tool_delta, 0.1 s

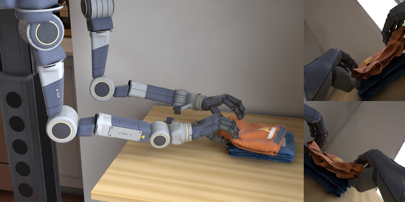R 248 634 1317, 82 57 5, 57 -82 4, 18, tips 15 33 123, 21 66 125, 4 65 125, -12 61 122, -28 63 109. L 288 634 1452, 68 57 -46, -47 82 32, 24, tips 15 -27 124, 21 -66 125, 4 -67 125, -13 -67 122, -28 -69 109. Base. Camera 707, 0 36 93, 100 1 0

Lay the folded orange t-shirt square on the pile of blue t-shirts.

R504491484503500500501t500500500i500500500m500500500r500500500l500500500 L505510483496500500500t500500500i500500500m500500500r500500500l500500500 B500500500
